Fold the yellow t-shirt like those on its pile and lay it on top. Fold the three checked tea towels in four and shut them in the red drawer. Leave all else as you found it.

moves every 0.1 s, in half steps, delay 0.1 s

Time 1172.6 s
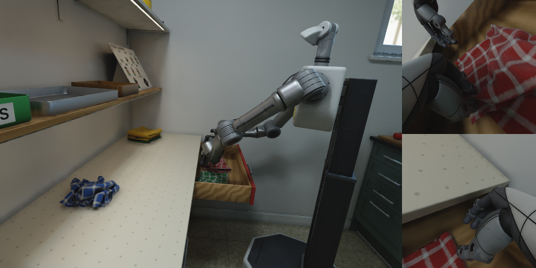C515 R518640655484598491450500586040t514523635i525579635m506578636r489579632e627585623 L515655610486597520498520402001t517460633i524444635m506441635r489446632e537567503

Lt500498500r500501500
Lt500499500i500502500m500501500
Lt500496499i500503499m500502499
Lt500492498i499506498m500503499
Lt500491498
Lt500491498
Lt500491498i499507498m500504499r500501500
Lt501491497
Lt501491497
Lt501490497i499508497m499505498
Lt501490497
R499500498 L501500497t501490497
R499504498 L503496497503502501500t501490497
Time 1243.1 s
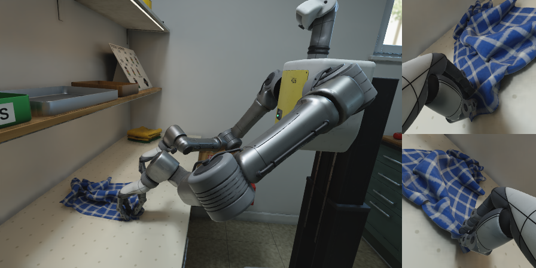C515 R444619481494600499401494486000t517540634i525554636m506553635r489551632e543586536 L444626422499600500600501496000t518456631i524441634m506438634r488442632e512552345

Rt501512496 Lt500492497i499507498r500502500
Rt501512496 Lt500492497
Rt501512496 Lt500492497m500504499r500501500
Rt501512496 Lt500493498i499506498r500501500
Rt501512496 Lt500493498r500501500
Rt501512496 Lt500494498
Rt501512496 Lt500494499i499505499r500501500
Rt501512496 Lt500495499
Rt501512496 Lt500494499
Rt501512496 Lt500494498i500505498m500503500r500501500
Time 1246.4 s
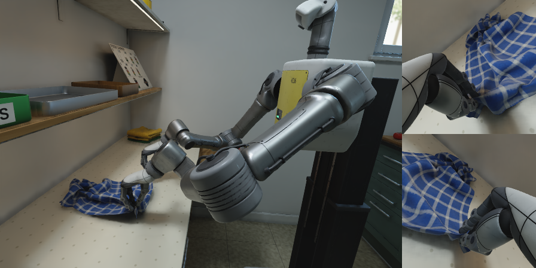C515 R446613483493600499400493494000t517540634i525554636m506553635r489551632e544586536 L447614418494600500600506496000t517457634i526444635m506445635r489449632e513547338

Rt501512496 Lt501491497
Rt501512496 Lt501491497
R504492500501500502500t501512496 L504490498t501491497
R507480501500500504500t501512496 L505478498501500502500t501491497
R507466501501502506500t501512496 L505464496501500506500t501491497
R510452502499502507500t501512496 L506452493500500509500t501491497
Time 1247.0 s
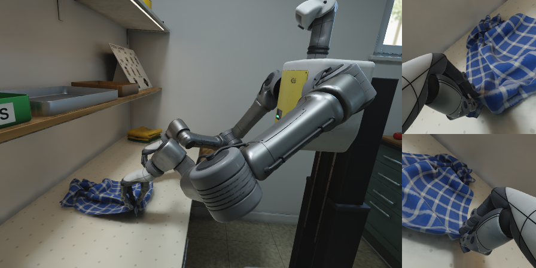C515 R446611484492600499401492494000t517540634i525554636m506553635r489551632e544586537 L447612418493600500600507496000t517457634i526444635m506445635r489449632e513546337

R512442501500502509500t501512496 L505442491501500511500t501491497e498474481
R512438501501502511500t501512496 L507434492501500511500t501491497
R510436502501502511500t501512496 L507432492501500511500t501491497
R508434503501502511500t501512496e488488508 L506432493501500511500t501491497
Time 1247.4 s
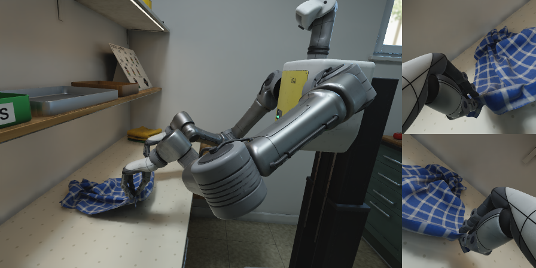C515 R448599484485599499401485495000t517540634i525554636m506553635r489551632e544586538 L448600417485599500599515496000t517457634i526444635m506445635r489449632e513542333

R507434501501502511500t501512496e485486507 L504432494501500511500t501491497
R506434499501502511500t501512496e484488503 L504432494501500511500t501491497
R506434499500502509500t501512496 L504432494501500511500t501491497
R504432500500502509500t501512496 L505432496500500509500t501491497
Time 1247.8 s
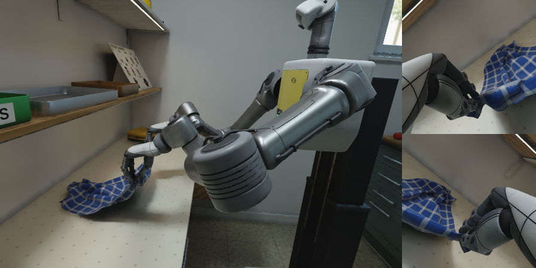C515 R449585484476597500403476497000t517540634i525554636m506553635r489551632e542584539 L448585415477597501597523496000t517457634i526444635m506445635r489449632e514536329

R503432501500500509500t501512496 L503432497500500509500t501491497e492466493
R503432501499500507500t501512496 L503432497501500508500t501491497e492462493
R503432501501502506500t501512496 L503432497501500506500t501491497
R504432498501502508500t501512496 L503430497499500507500t501491497
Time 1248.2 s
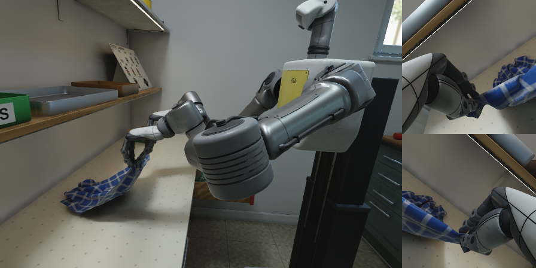C515 R449571484470595499405470498000t517540634i525554636m506553635r489551632e537581539 L448571414471596502595529496000t517457634i526444635m506445635r489449632e513529327

R504432498500502509500t501512496 L503432497499500507500t501491497
R504432498499500507500t501512496 L503432497501500508500t501491497e496464495
R504432498501500506500t501512496 L504432498501500508500t501491497
R502432499501502508500t501512496 L502430499499500507500t501491497
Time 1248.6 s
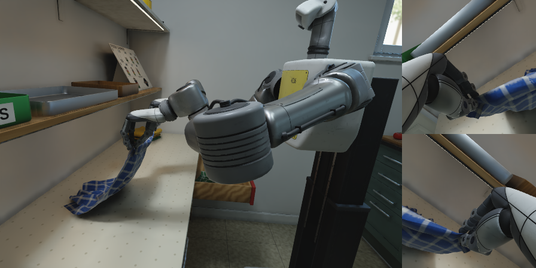C515 R449556484465594499406465499000t517540634i525554636m506553635r489551632e530576537 L448556413465594502594535496000t517457634i526444635m506445635r489449632e512522325

R502430499501502508500t501512496e461468496 L501430497499500507500t501491497
R502430499499502507500t501512496e459466497 L501430497500500509500t501491497
R501430497499500507500t501512496 L502432499500500509500t501491497
R501430497501500508500t501512496 L502432499501500508500t501491497e498464496
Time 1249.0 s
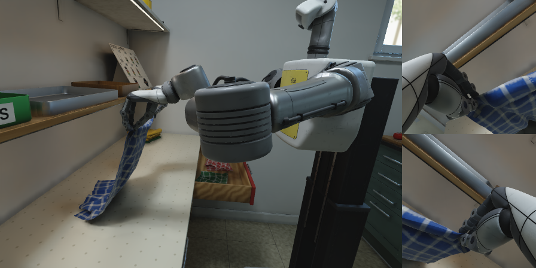C515 R449541484459591500409459500000t517540634i525554636m506553635r489551632e522570536 L448541413460592502591540496000t517457634i526444635m506445635r489449632e511515324

R501434497501502508500t501512496 L502434499501500506500t501491497
R501440497499502507500t501512496 L502442499501500506500t501491497
R501452497500500504500t501512496 L500452500501500506500t501491497
R502464499500500504500t501512496 L500464500t501491497
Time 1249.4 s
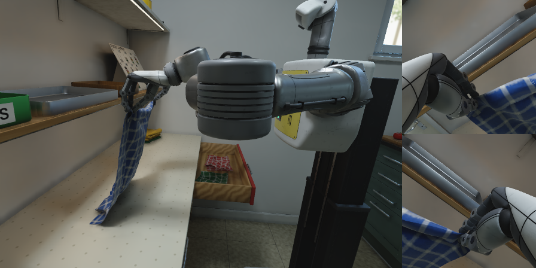C515 R448527483455589500411455500000t517540634i525554636m506553635r489551632e514562533 L448528413455589502589545496000t517457634i526444635m506445635r489449632e511507324

R503478501t501512496 L502478499499500503500t501491497
Rt501512496 L503490501t501491497
Rt501512496 Lt501491497
Rt501512496 Lt501491497
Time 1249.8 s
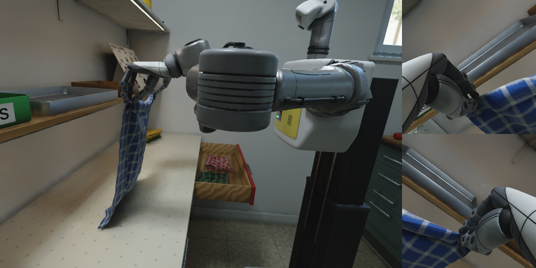C515 R448522483453588500412453500000t517540634i525554636m506553635r489551632e511560532 L447522412453588502588547496000t517457634i526444635m506445635r489449632e511505324

Rt501512496 Lt501491497
Rt501512496 Lt501491497
Rt501512496 Lt501491497
Rt501512496 Lt501491497
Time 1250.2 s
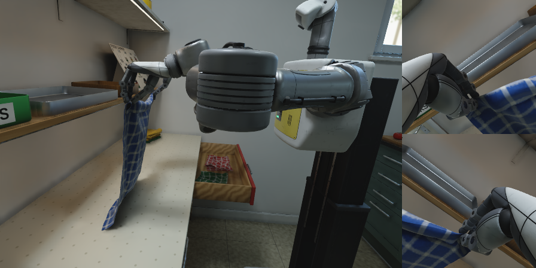C515 R448523483453588500412453500000t517540634i525554636m506553635r489551632e511560532 L447522412453588502588547496000t517457634i526444635m506445635r489449632e511505324

R503498503t501512496 Lt501491497
Rt501512496 Lt501491497
Rt501512496 Lt501491497
Rt501512496 Lt501491497
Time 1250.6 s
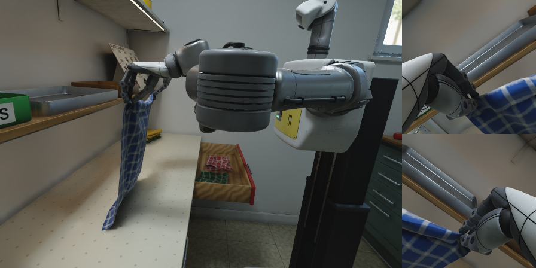C515 R448523483453588500412453500000t517540634i525554636m506553635r489551632e512560533 L447523412453588502588547496000t517457634i526444635m506445635r489449632e511505324

Rt501512496 Lt501491497
Rt501512496 Lt501491497
Rt501512496 Lt501491497
Rt501512496 Lt501491497
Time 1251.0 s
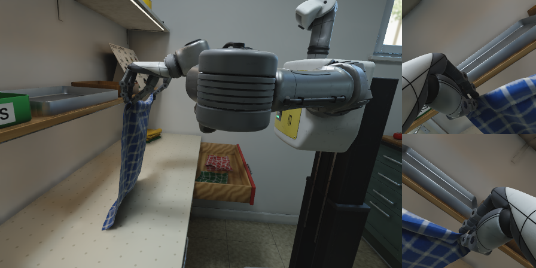C515 R448523483453588500412453500000t517540634i525554636m506553635r489551632e512560533 L447523412453588502588547496000t517457634i526444635m506445635r489449632e511505324

Rt501512496 Lt501491497
Rt501512496 Lt501491497
Rt501512496 Lt501491497
Rt501512496 Lt501491497 B499499500
Rt501512496 Lt501491497 B496495500
Rt501512496 Lt501491497 B490489499
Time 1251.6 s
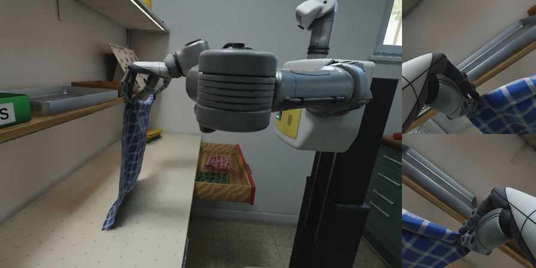C515 R448523483453588500412453500000t517540634i525554636m506553635r489551632e512560533 L447523413453588502588547496000t517457634i526444635m506445635r489449632e511505324

Rt501512496 Lt501491497 B484482498
Rt501512496 Lt501491497 B478476498
Rt501512496 Lt501491497 B472470498
Rt501512496 Lt501491497 B467464497
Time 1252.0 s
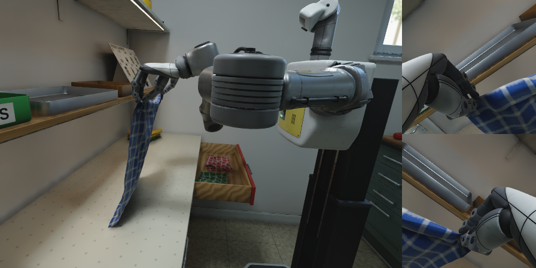C515 R456523493453588501412453501000t517540634i525554636m506553635r489551632e519560540 L455523422453588503588547496000t517457634i526444635m506445635r489449632e517505332

Rt501512496 Lt501491497 B463459497
Rt501512496 Lt501491497 B460455497
Rt501512496 Lt501491497 B457452496
Rt501512496 Lt501491497 B455450496
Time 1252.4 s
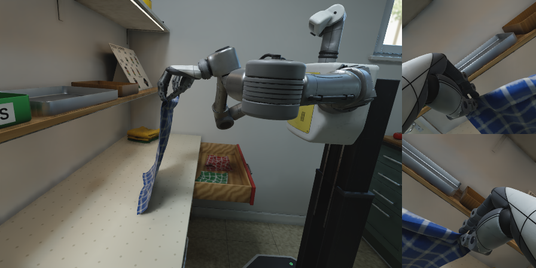C515 R473523512453588501412453502000t517540634i525554636m506553635r489551632e535560558 L471523442453588503588547495000t517457634i526444635m506445635r489449632e531505350

Rt501512496 Lt501491497 B454449496
Rt501512496 Lt501491497 B454448496
Rt501512496 Lt501491497 B454449496
Rt501512496 Lt501491497 B455451496
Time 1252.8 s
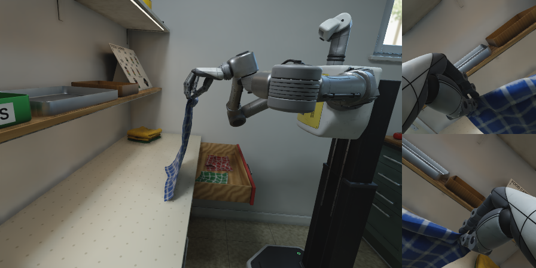C515 R494522536453588502412453503000t517540634i525554636m506553635r489551632e556560581 L491522466453588504588547494000t517457634i526444635m506445635r489449632e550505373

Rt501512496 Lt501491497 B458454496
Rt501512496 Lt501491497 B462457496
Rt501512496 Lt501491497 B466462497
Rt501512496 Lt501491497 B470467498
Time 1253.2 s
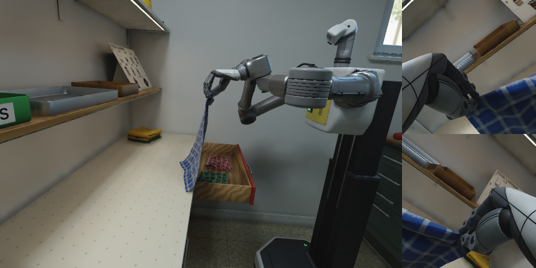C515 R513522558453588502412453504000t517540634i525554636m506553635r489551632e576560602 L509522487453588504588547493000t517457634i526444635m506445635r489449632e567505394

Rt501512496 Lt501491497 B475472498
Rt501512496 Lt501491497 B481479498
Rt501512496 Lt501491497 B487486499
Rt501512496 Lt501491497 B493493499
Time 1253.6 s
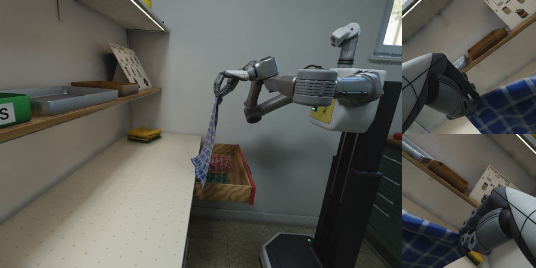C515 R524522570453588502412453504000t517540634i525554636m506553635r489551632e588560615 L520522499453588504588547492000t517457634i526444635m506445635r489449632e578505406

Rt501512496 Lt501491497
Rt501512496 Lt501491497
Rt501512496 Lt501491497
Rt501512496 Lt501491497
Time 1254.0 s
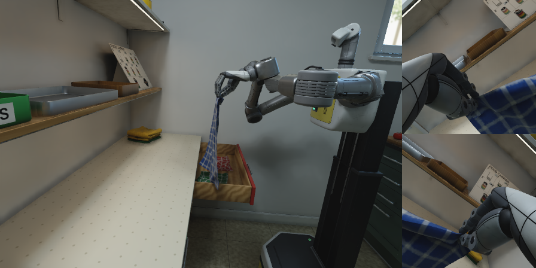C515 R524523570453588502412453504000t517540634i525554636m506553635r489551632e590560617 L520523499453588504588547492000t517457634i526444635m506445635r489449632e580505408

Rt501512496 Lt501491497
Rt501512496 Lt501491497
Rt501512496 Lt501491497
Rt501512496 Lt501491497
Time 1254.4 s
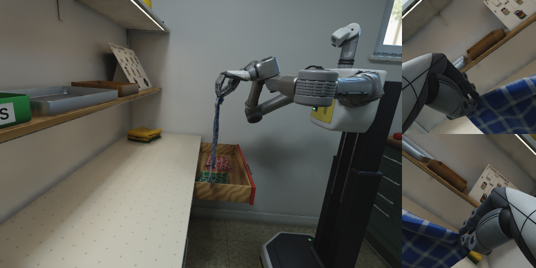C515 R525522570453588502412453504000t517540634i525554636m506553635r489551632e590560616 L521522500453588504588547492000t517457634i526444635m506445635r489449632e580505408

R502498499t501512496 Lt501491497
Rt501512496 Lt501491497
Rt501512496 Lt501491497
Rt501512496 Lt501491497
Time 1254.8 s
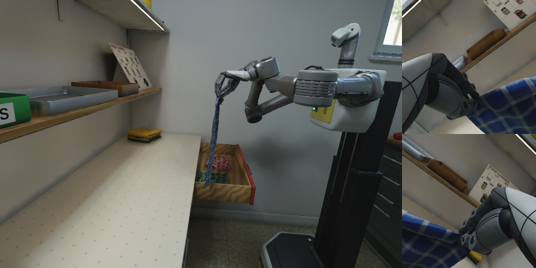C515 R524522570453588502412453504000t517540634i525554636m506553635r489551632e590560616 L520523499453588504588547492000t517457634i526444635m506445635r489449632e580505408

Rt501512496 Lt501491497
Rt501512496 Lt501491497
Rt501512496 Lt501491497
Rt501512496 Lt501491497
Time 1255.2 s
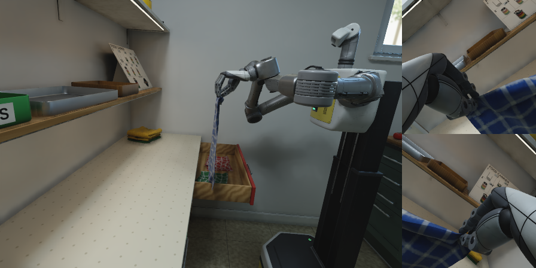C515 R524522570453588502412453504000t517540634i525554636m506553635r489551632e590560616 L520523499453588504588547492000t517457634i526444635m506445635r489449632e580505408

Rt501512496 Lt501491497
Rt501512496 Lt501491497 B502500500
Rt501512496 Lt501491497 B510500500
Rt501512496 Lt501491497 B522500500
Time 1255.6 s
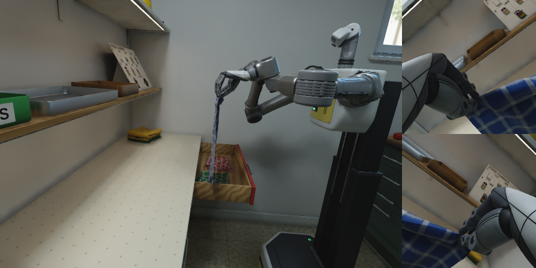C515 R524522570453588502412453504000t517540634i525554636m506553635r489551632e590560616 L520522499453588504588547492000t517457634i526444635m506445635r489449632e580505408

Rt501512496 Lt501491497 B532500500
Rt501512496 Lt501491497 B539500500
R496502502t501512496 Lt501491497 B542500500
Rt501512496 Lt501491497 B541500500
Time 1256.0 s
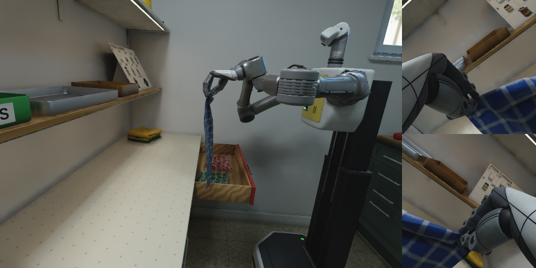C515 R508523571453588502412453504000t517540634i525554636m506553635r489551632e577560617 L504523500454588504588547492000t517457634i526444635m506445635r489449632e567505409

Rt501512496 Lt501491497 B535500500
Rt501512496 Lt501491497 B525500500
Rt501512496 Lt501491497 B513500500
Rt501512496 Lt501491497
